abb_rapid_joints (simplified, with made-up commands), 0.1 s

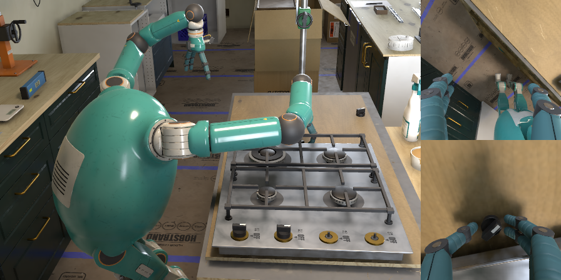R joints 105 57 -64 80 90 -96 97, 595 -200 30, 0 0 -100, 63 -77 0, 45, tips 0 -32 145, 12 31 147, -12 30 146. L joints 120 78 -55 104 -66 115 -29, 446 242 231, 0 1 -100, 0 -100 -1, 126, tips 0 75 145, 12 -74 147, -12 -74 147. Torso joints 387. Base. Camera -511 -1363 868, 47 76 -45, 83 -55 -5
T_ROB_R: MoveAbsJ [104.5,57.5,-64.3,80.1,89.7,-96.3,96.6], v10, fine, tool0;
T_ROB_R: g_MoveTo 45.0;
T_ROB_R: Set_thumb [0.0,-31.6,145.1];
T_ROB_R: Set_index [11.5,30.7,146.9];
T_ROB_R: Set_middle [-11.5,30.4,146.1];
T_ROB_L: MoveAbsJ [120.4,78.1,-54.6,104.0,-66.1,114.8,-28.7], v10, fine, tool0;
T_ROB_L: g_MoveTo 126.1;
T_ROB_L: Set_thumb [0.0,75.1,145.4];
T_ROB_L: Set_index [11.5,-74.0,146.6];
T_ROB_L: Set_middle [-11.5,-74.0,146.6];
Set_torso [387.3];
Set_base [0.0,0.0,0.0];

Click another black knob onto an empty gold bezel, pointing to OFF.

T_ROB_R: MoveAbsJ [105.0,57.8,-64.9,80.2,90.1,-95.9,96.6], v30, fine, tool0;
T_ROB_R: g_MoveTo 45.4;
T_ROB_R: Set_thumb [0.0,-31.8,145.2];
T_ROB_R: Set_index [11.5,30.7,146.5];
T_ROB_R: Set_middle [-11.5,30.8,146.2];
T_ROB_L: MoveAbsJ [120.5,78.1,-54.6,103.9,-66.1,114.9,-28.6], v10, fine, tool0;
Set_base [0.2,0.2,0.0];
